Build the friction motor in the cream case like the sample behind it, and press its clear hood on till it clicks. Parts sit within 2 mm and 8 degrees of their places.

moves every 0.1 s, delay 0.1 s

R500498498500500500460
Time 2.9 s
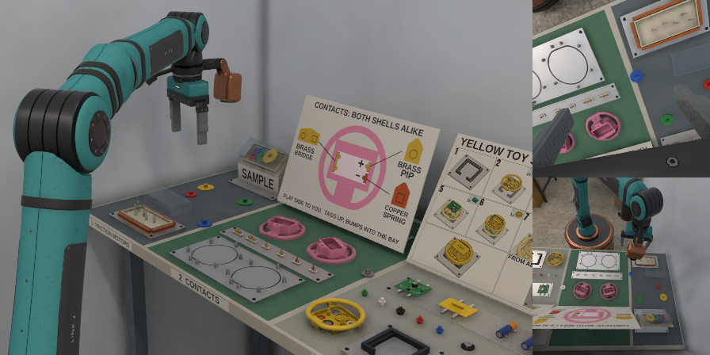C520 R458618645500600500444500583110

R505501495501500499460
R513505490502499497460
R526511483504499495460
R537516476505498493463
R544520471506498491500
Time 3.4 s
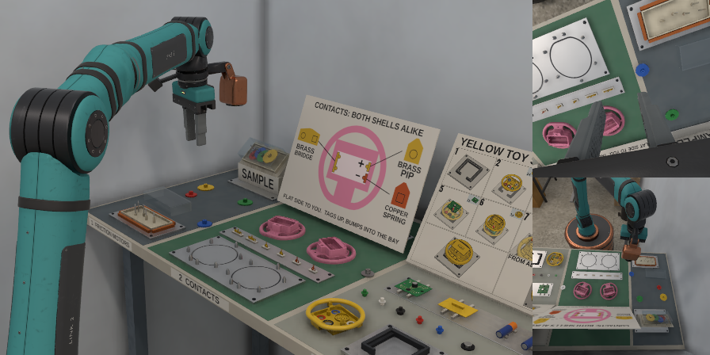C520 R464621642504600503443500582026

R548522469507497490500
R548522469508497489500
R550522468508498489500
R549522468507498490500
R550523468507498490500
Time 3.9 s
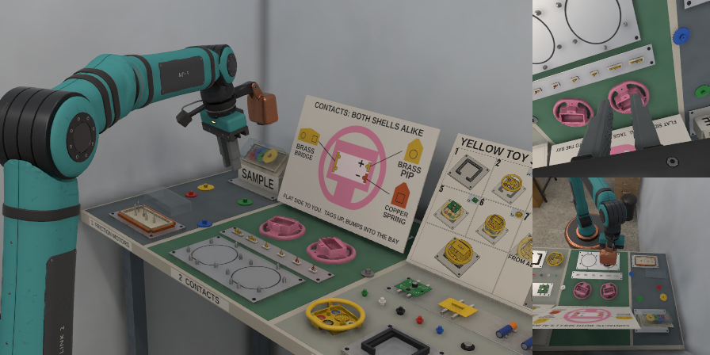C520 R483631630517598513440500580020

R549523468507497490500
R550523468508497489500
R549522468508498489500
R549523468508498490500
R549523468508498490500
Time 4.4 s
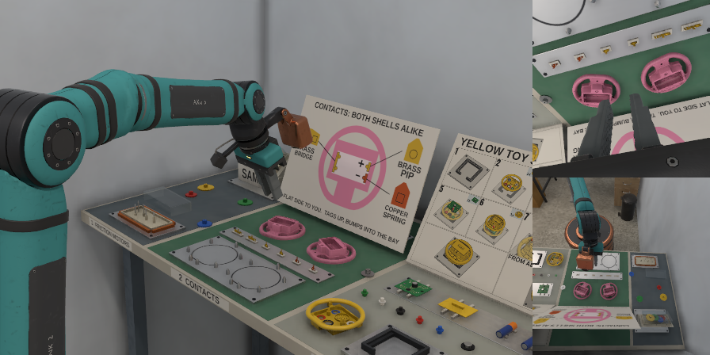C520 R508643615531591526437500578020

R550523468508497490500
R549522468508498490500
R547521469508498490500
R540518474507498492500
R531514480505499493500
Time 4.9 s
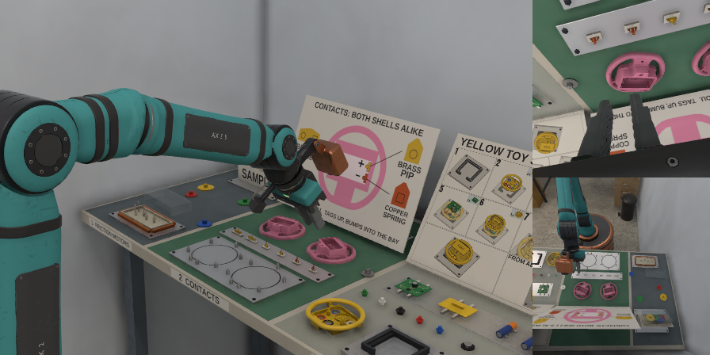C520 R527652603541583537434500575020

R520508487503499496500
R509503493
hold
hold
hold
hold
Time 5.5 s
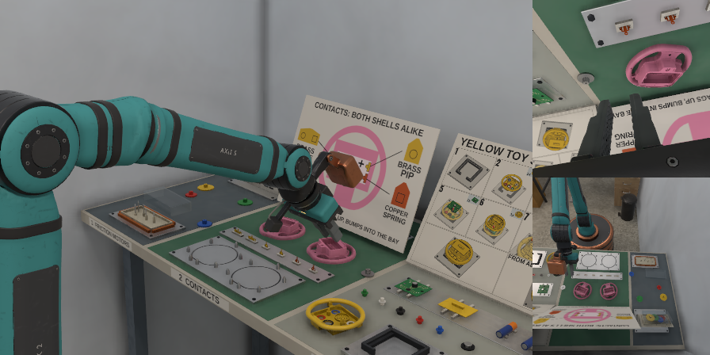C520 R536657598545579541433500574020

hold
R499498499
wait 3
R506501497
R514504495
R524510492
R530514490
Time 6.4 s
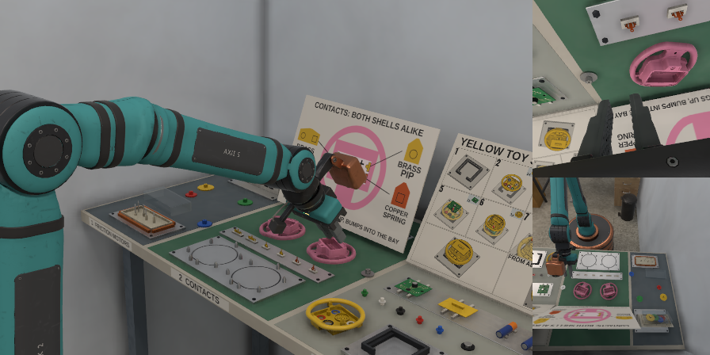C520 R539658597545579541433500574020

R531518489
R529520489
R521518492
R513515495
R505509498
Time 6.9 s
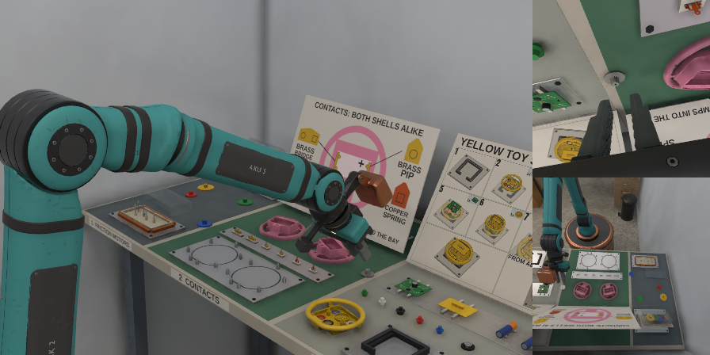C520 R551665593545579541433500574020

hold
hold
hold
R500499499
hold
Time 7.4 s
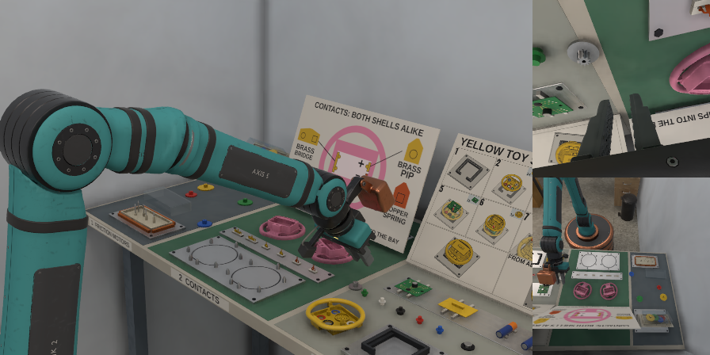C520 R552668593546579541433500574020

hold
R496498493
R492498486
R487498478500501500500
R485499475500502500500
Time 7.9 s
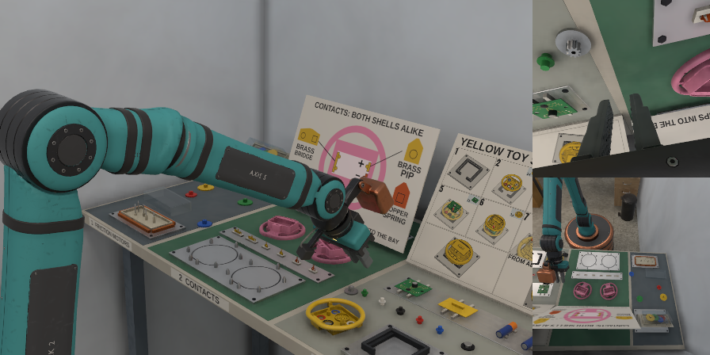C520 R551668591546579541433500574020

R486500476
R489499481
R493499489
hold
hold
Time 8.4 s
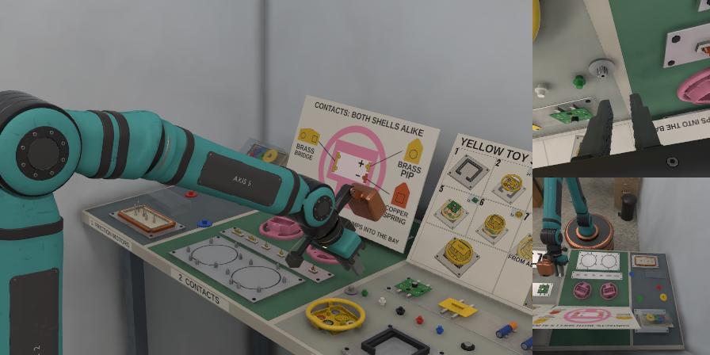C520 R546668582546579541434500575020

hold
R499504493
R498508486
R498514485
R498516490
R499516496
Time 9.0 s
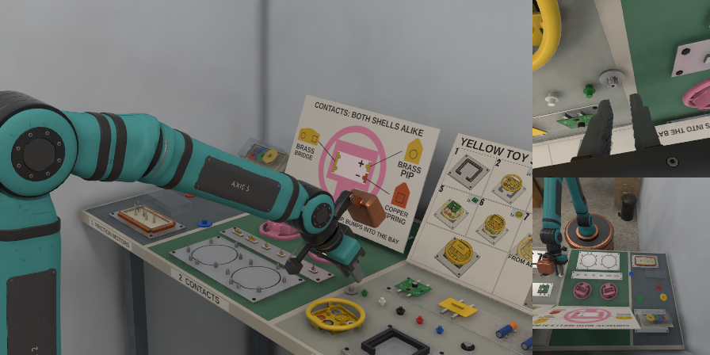C520 R545671578546579540434500575020

R500512499
hold
hold
hold
R499501499500501500480
hold
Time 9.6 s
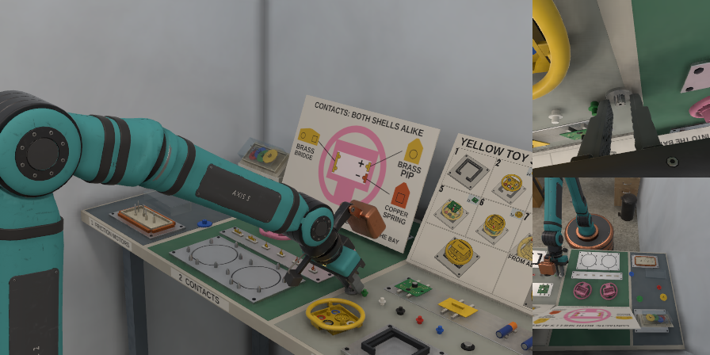C520 R546675578546579541434500575020

R499501499500500500500
hold
R499498500
R499492500
R499483500
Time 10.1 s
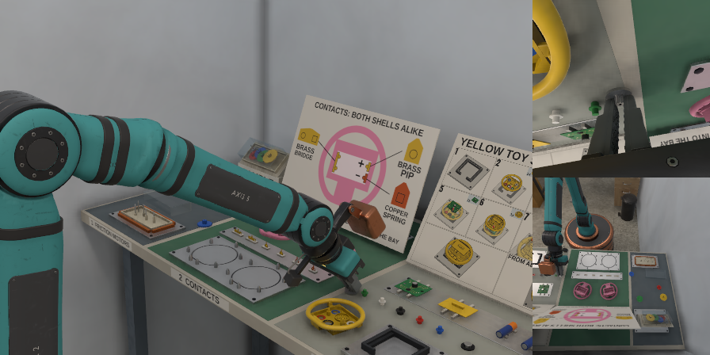C520 R545675577547579541434500576008

R499474499
R499473499
R500477499
R500484499
hold
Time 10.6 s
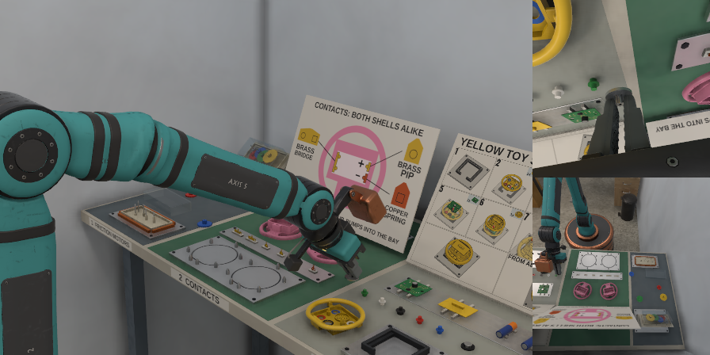C520 R545667577546579540434500575008

hold
hold
R499499500
hold
R495494502
R489487506
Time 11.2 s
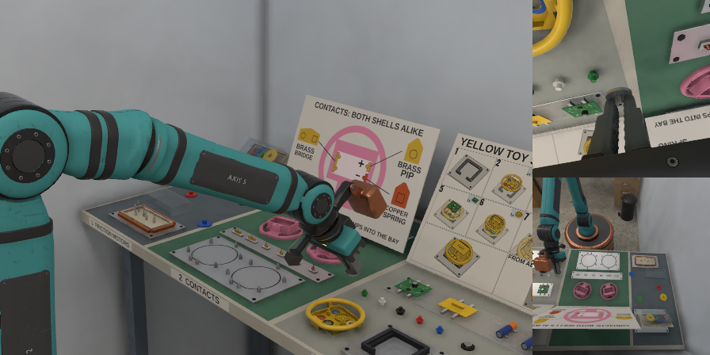C520 R545665578546579540434500575008

R477481513500498500500
R464480521500495500500
R453484529500492500500
R446490532500491500500
R444495534501490500500
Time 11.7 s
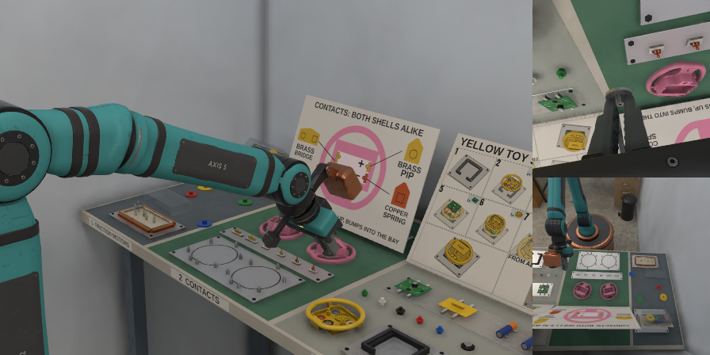C520 R532658586544579543430501571008

R443498534501489501500
R443498535501489501500
R442498535500489501500
R443498535500489500500
R443499535500488500500
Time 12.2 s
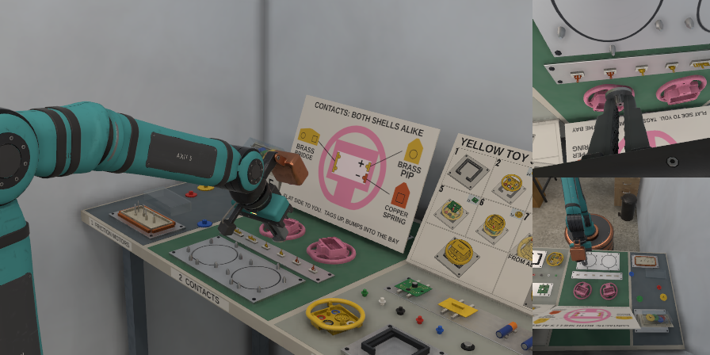C520 R509657600538579549421500561008

R443499534501489501500
R443499534501489501500
R443498534501489501500
R443498535500488501500
R442499535500489501500
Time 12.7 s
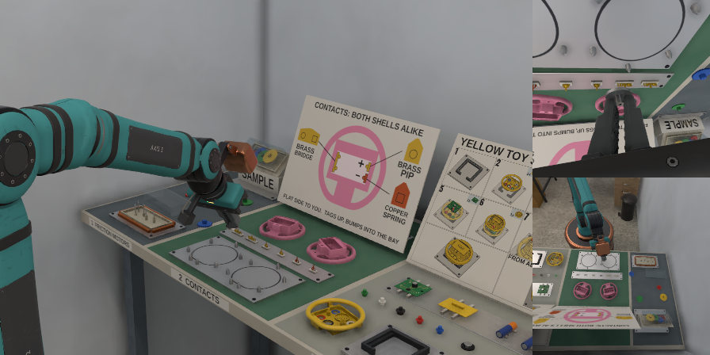C520 R484657615529579554412501547008

R442499535500489501500
R442498534501489500500
R443498534501488501500
R443498534501489501500
R443498534500489501500
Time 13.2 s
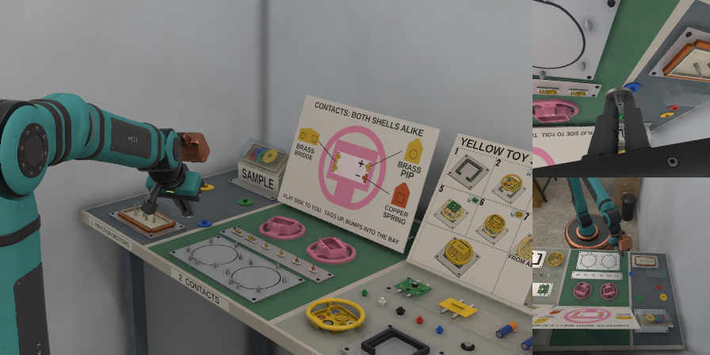C520 R456656632519579559404501529008

R444498533500489500500
R446498533501489500500
R452499528501490501500
R462499522501492501500
R475499514
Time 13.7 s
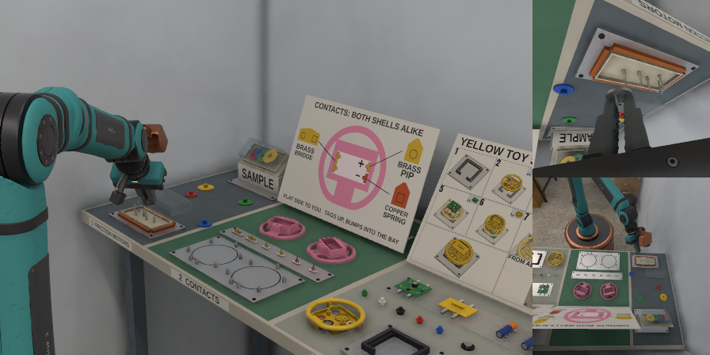C520 R432656647509579561401501514008

R488498507
hold
hold
hold
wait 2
R498500508
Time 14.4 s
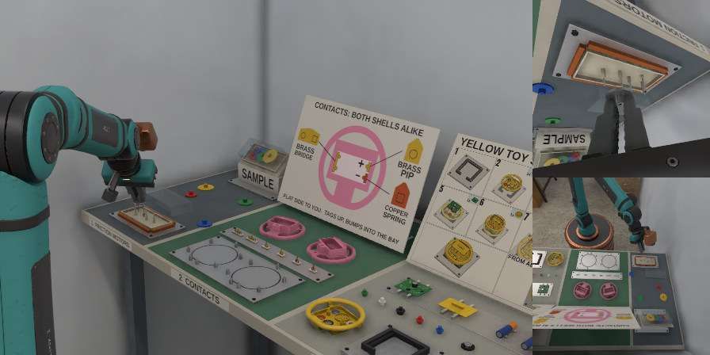C520 R428656650507578562401500512008

R496502519
R493506534500501500500
R491508542500502500500
R490510545500502500500
R491511543500502500500
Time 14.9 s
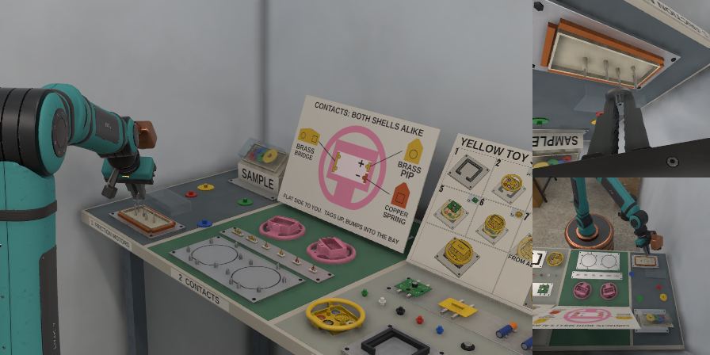C520 R425659662508579561401500513008

R493512534
R495511523
R497507511
hold
hold
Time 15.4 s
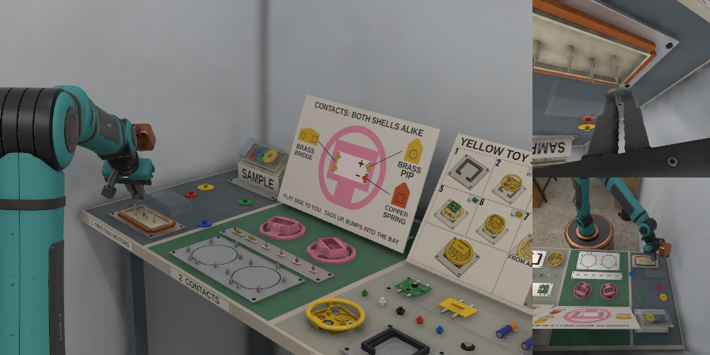C520 R423664674509579561401500514008

R500498499
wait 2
R500500499
R500503499
R500505499
R500505499
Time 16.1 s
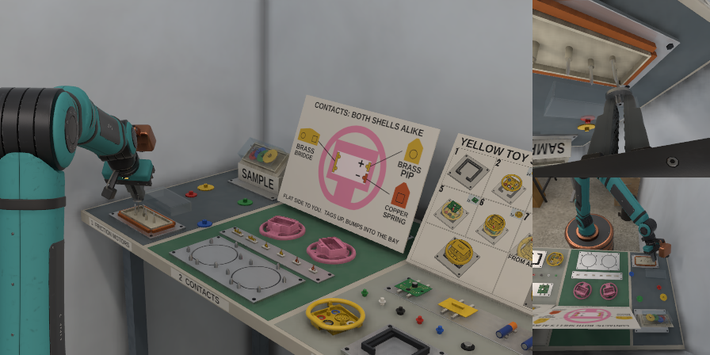C520 R423665675509579561401500514008

R500505499
R500505499
hold
hold
hold
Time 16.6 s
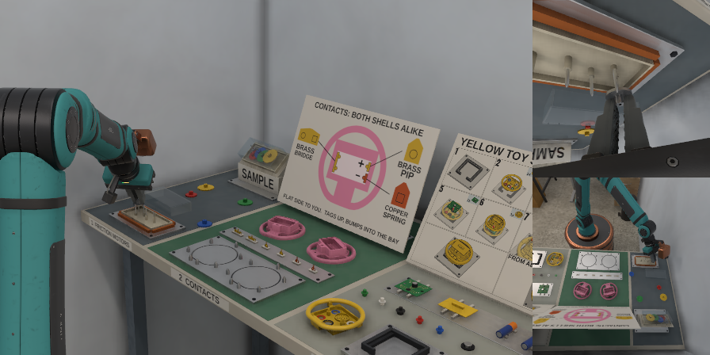C520 R423668675509579561401500514008

hold
hold
R499498498
hold
R500498498
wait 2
R500504499
R499509499
R499513499
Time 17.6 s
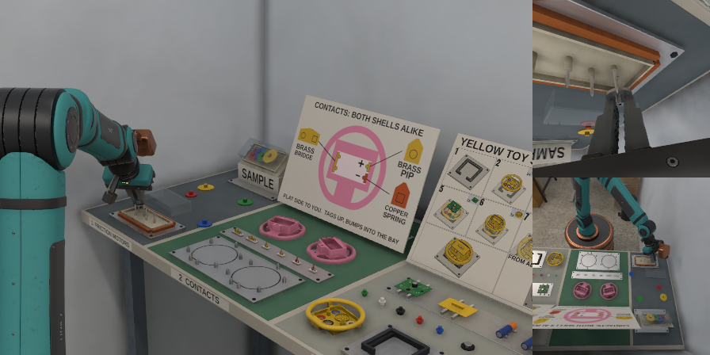C520 R423668675509579561401500514008

R500512499
R500507498
hold
hold
hold
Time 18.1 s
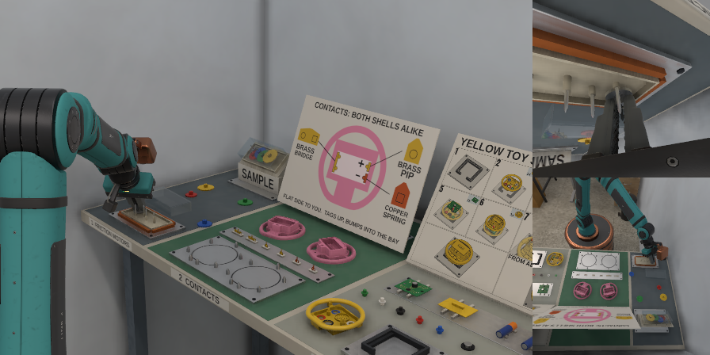C520 R423673674509579561401500514008

R500499499500500500510
R500499499500500500507
hold
hold
R500494499
R500484499
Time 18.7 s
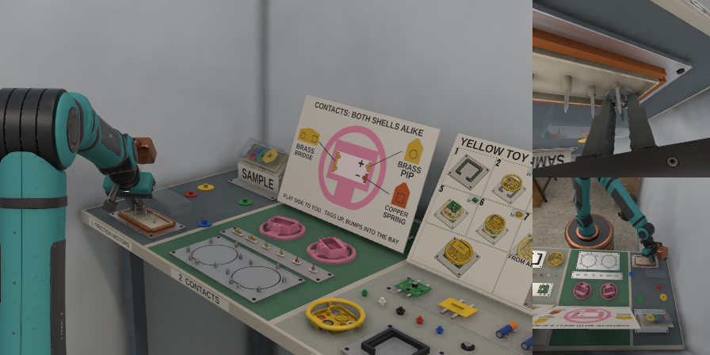C520 R423673674509579561401500514015

R500471500
R502462501
R509463509501500500505
R521470521
R532481533
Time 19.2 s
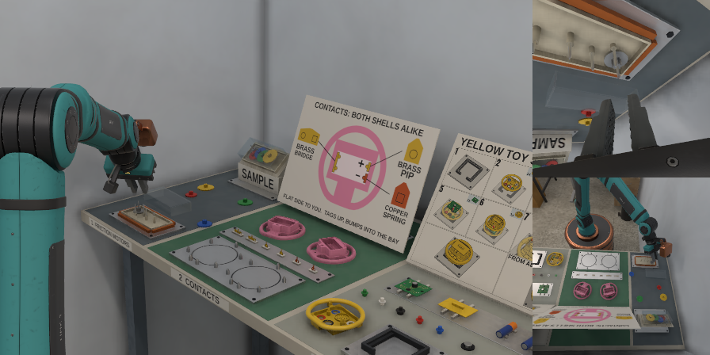C520 R425660676509579561401500514020

R539491540500501500500
R541498542
R541502541501501500500
R538509537
R533517532
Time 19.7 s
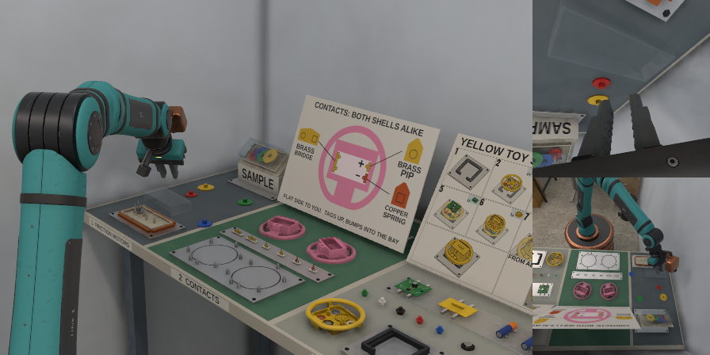C520 R442658695509579561401500515020

R525522525
R517522517501500499500
R509516509
R504508503
hold
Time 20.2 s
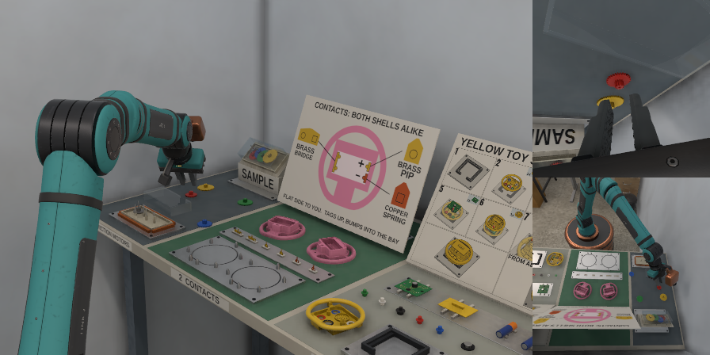C520 R451667704510578561401500515020

hold
hold
R500503504
R501509509
R502514513
R502515512
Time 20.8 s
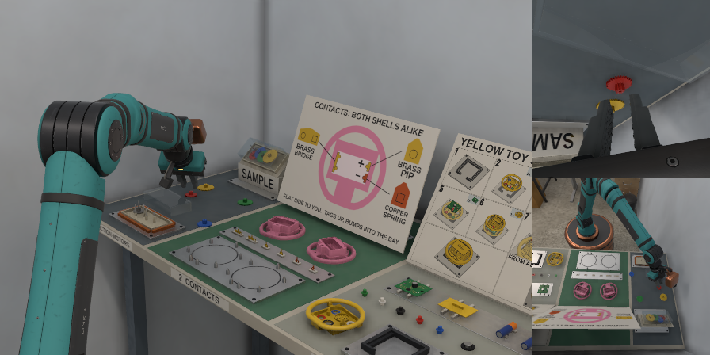C520 R451670706510578561401500515020

R501512508
R501510503
R500505500
hold
hold
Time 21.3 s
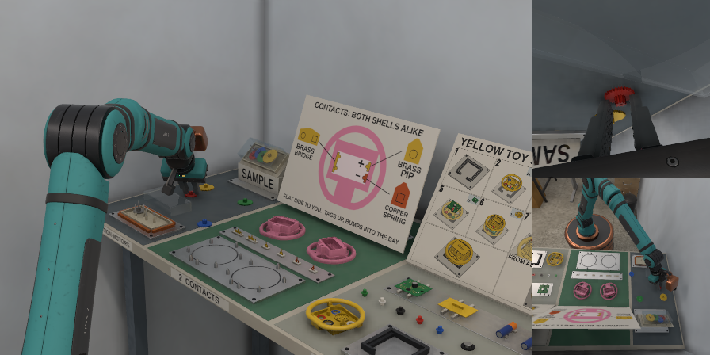C520 R452675709510578562401500515020

R500500500500500500480
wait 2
R500500499
R500499499
R500494499
R500487499
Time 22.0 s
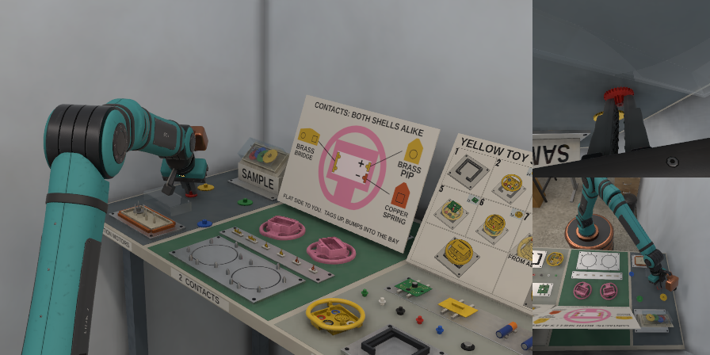C520 R452675709510578562401500515008

R499477499
R499472498
R499473498
R500479499
R500487499
